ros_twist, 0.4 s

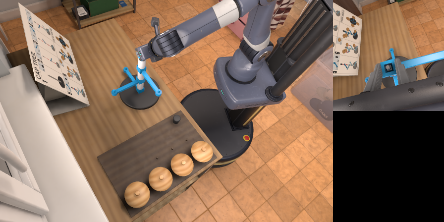R 567 2 288, 24 -58 -78, -92 -38 -1, 29. Base. Camera 707 644 1005, -21 -45 -87, -97 20 13

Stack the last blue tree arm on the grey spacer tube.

twist: {linear: {x: 0.001, y: -0.001, z: -0.010}, angular: {x: 0.00, y: 0.00, z: 0.00}}
gripper: {position: 0.018}
cmd_vel: {linear: {x: 0.000, y: 0.000}, angular: {z: 0.000}}
